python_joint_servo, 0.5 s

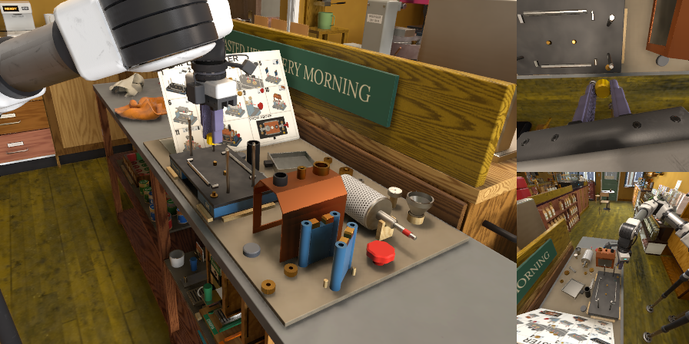R joints 39 108 -88 121 -74 81 54, 615 163 193, 1 1 -100, 46 -89 0, 23. Torso joints 661. Base. Camera 523 -588 494, 22 86 -46, 97 -24 2
arm.servo_j([0.681, 1.891, -1.540, 2.121, -1.288, 1.421, 0.945])
arm.gripper.move(0.023)
torso.move(0.661)
base.move(0.000, 0.000, 0.000)

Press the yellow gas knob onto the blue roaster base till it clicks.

arm.servo_j([0.685, 1.768, -1.729, 2.175, -1.504, 1.321, 1.185])
arm.gripper.move(0.000)
torso.move(0.663)
